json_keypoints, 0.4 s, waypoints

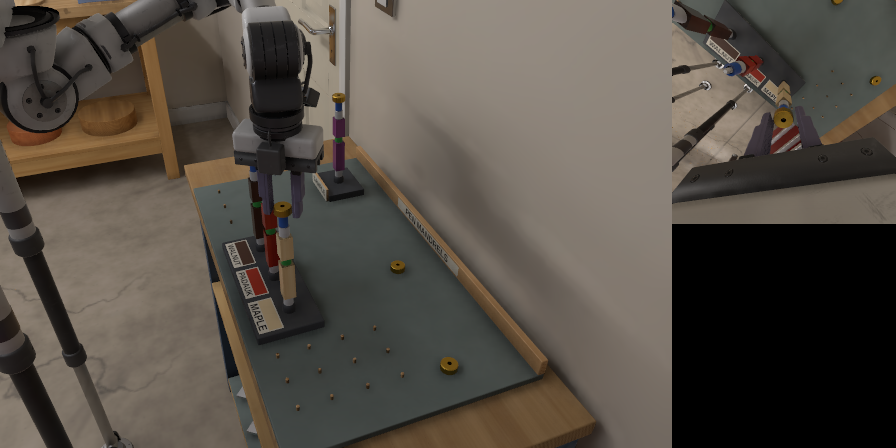R 551 -264 229, 0 0 -100, 84 -54 0, 32. Base. Camera 390 -927 685, 28 76 -58, 94 -34 0
{"arm": {"points": [550.7, -264.3, 349.3, 528.8, -250.2, 229.3, 572.5, -278.0, 229.2]}, "base": [0.0, 0.0, 0.000]}

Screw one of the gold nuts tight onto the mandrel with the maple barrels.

{"arm": {"points": [550.9, -264.0, 349.1, 542.3, -258.5, 229.1, 559.2, -269.3, 229.1]}}
